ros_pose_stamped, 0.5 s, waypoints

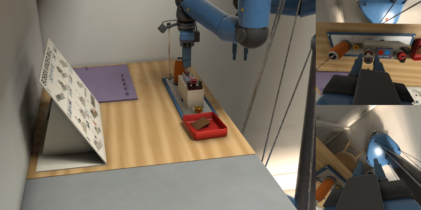R 258 -186 912, 0 0 -100, -94 -34 0, 33. L 362 82 954, 0 0 -100, -51 86 0, 34. Base. Camera -351 1471 1480, 47 -78 -41, -86 -51 -3
right_pose: {position: {x: 0.2580, y: -0.1858, z: 0.9117}, orientation: {x: 0.819, y: -0.574, z: 0.001, w: 0.001}}
right_gripper: {position: 0.0328}
left_pose: {position: {x: 0.3625, y: 0.0819, z: 0.9541}, orientation: {x: 0.263, y: -0.965, z: 0.002, w: 0.001}}
left_gripper: {position: 0.0338}
base: {forward: 0.0000, left: 0.0000, turn_left: 0.000}

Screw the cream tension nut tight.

right_pose: {position: {x: 0.2580, y: -0.1859, z: 0.9115}, orientation: {x: 0.819, y: -0.574, z: 0.001, w: 0.001}}
left_pose: {position: {x: 0.3618, y: 0.0818, z: 0.9533}, orientation: {x: 0.722, y: -0.692, z: 0.001, w: 0.003}}
base: {forward: 0.0001, left: -0.0001, turn_left: 0.000}
